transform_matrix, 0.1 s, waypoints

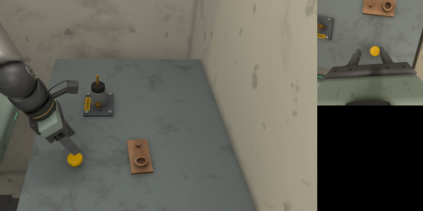R 362 -147 69, 41 13 -90, 29 -96 0, 57. Base. Camera 485 -790 684, 11 78 -61, 99 -8 6
matrix: 0.864 0.287 0.414 0.362 0.258 -0.958 0.126 -0.147 0.433 -0.002 -0.902 0.069; gripper: 0.057
base: 0.000 0.000 0.000

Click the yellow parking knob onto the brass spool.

matrix: 0.866 0.232 0.442 0.357 0.205 -0.973 0.110 -0.165 0.456 -0.004 -0.890 0.057
